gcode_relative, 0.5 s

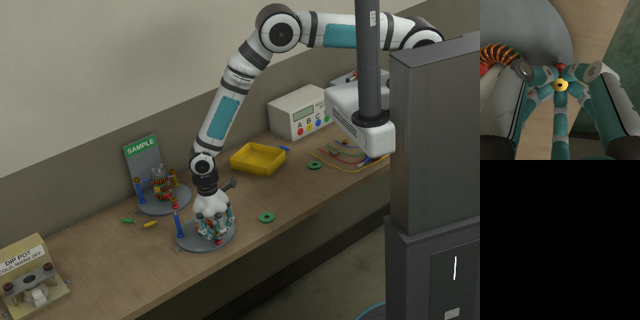R 158 579 48, 0 0 -100, -92 38 0, 17, tips 0 -17 145, 16 -5 146, 10 13 146, -9 14 146, -16 -5 146. Base. Camera -1180 730 1078, 84 -16 -51, -27 -95 -14

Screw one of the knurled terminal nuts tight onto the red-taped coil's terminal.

G91 G1 X-0.1 Y0.2 Z-0.2 A0.5 B-0.1 C-56.7 S2.2
